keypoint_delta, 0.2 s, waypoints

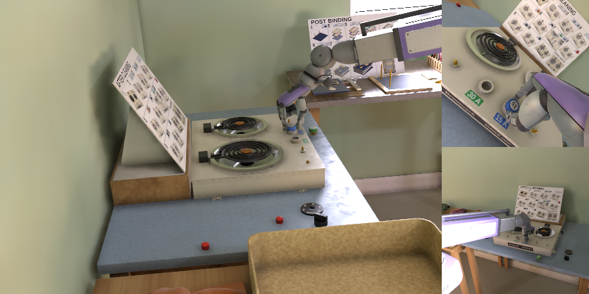R 175 577 1488, 1 100 -1, -99 1 -14, 7, tips 14 28 122, 15 66 123, 7 32 75, -8 29 69, -16 30 59. Base. Camera 662, -3 39 92, 100 8 0

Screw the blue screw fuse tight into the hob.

R501500499488499488506499515t504517495i503483496m500499496r500499496l500501498 B500500500
